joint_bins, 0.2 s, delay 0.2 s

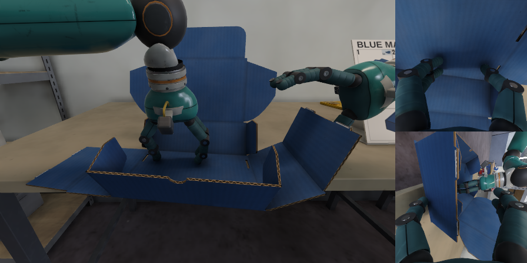R joints 44 72 -24 106 132 -59 -73, 449 -161 890, 0 91 -42, -1 42 91, 123, tips 0 -72 144, 12 68 147, -12 68 147. L joints 89 42 -66 107 63 -89 -9, 490 41 801, 22 -4 -98, 2 100 -3, 71, tips 0 46 146, 12 -41 146, -12 -43 147. Torso joints 407. Base. Head 0 22. Camera 190 0 973, 93 0 -37, 0 -100 0

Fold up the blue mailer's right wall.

145 126 113 137 110 137 151 239 128 130 129 128 128 128 128 128 128 127 128 127 127 128 129 128 139 128 128 128 128 127 128 128 128 128 129 128 128 128 128 128
